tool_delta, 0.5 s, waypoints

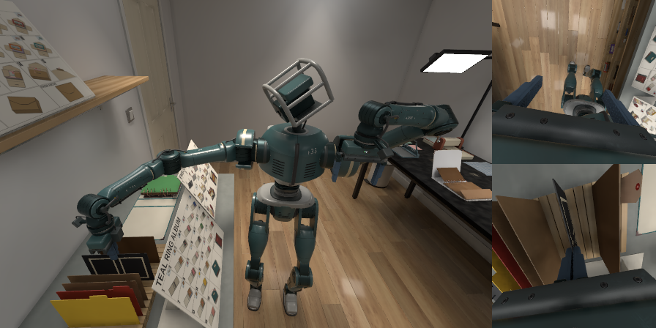R -424 634 486, 1 100 0, -5 0 100, 1. L 348 379 580, 0 100 0, -99 0 12, 110. Base. Camera 1649, 1 50 87, 100 -2 0

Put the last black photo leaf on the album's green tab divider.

R500500486500499501499 L500500499 B500500500
